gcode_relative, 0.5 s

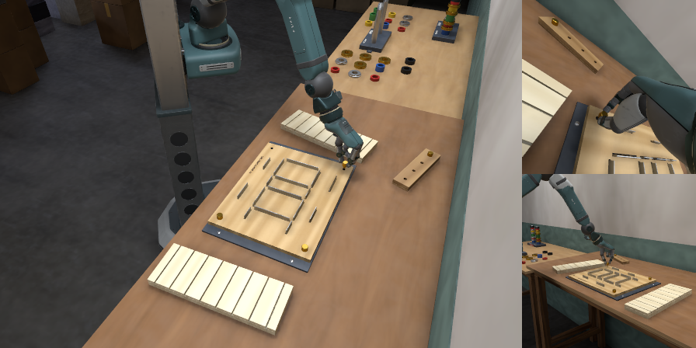R 364 -496 49, 0 0 -100, 50 -86 0, 3, tips 15 34 124, 16 59 125, 7 44 63. Base. Camera -76 -1279 769, 17 73 -66, 97 -23 0

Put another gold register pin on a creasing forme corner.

G91 G1 X-0.1 Y-0.1 Z-4.1 A0.0 B0.0 C0.0 S0.5
